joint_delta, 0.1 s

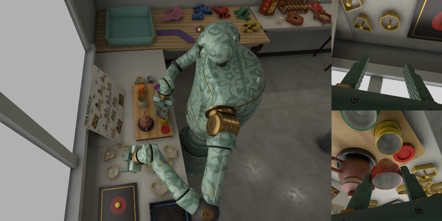R joints 34 21 -61 129 77 -116 43, 304 7 126, 11 39 -91, -96 27 0, 48. L joints 26 70 -29 131 64 -83 76, 467 334 212, 64 0 -77, 0 100 -1, 60. Torso joints 356. Base. Camera 298 578 1095, -2 -53 -85, -100 -3 4

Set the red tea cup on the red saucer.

R483444452453452522443492 L499499500499498501499500 T501 B500500500
